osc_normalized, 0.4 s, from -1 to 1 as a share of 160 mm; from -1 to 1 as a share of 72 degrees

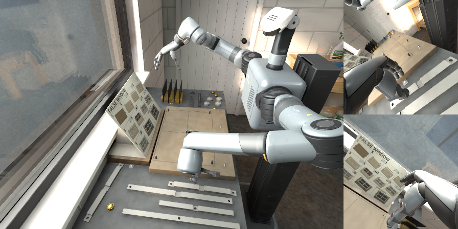R 531 -122 332, 0 0 -100, 100 0 0, 96, tips 17 -13 122, 29 106 123, 6 107 125, -18 107 121. L 357 325 50, 1 -2 -100, 10 100 -2, 39, tips 17 -18 124, 26 -73 125, 6 -73 125, -15 -73 121. Base. Camera 380 858 718, 11 -81 -57, -99 -13 -1

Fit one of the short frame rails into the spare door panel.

[0.000, 0.000, 0.000, 0.000, 0.000, 0.000, -1.00, 0.000, 0.000, 0.000, 0.000, 0.000, 0.000, 0.000, 0.000, 0.000, 0.000, 0.000, 0.000, -0.041, -0.009, -0.211, 0.000, 0.000, 0.000, 0.33, 0.000, -0.019, -0.007, -0.004, 0.026, -0.007, 0.000, 0.015, 0.000, 0.002, 0.010, 0.000, 0.000, 0.000, 0.000]
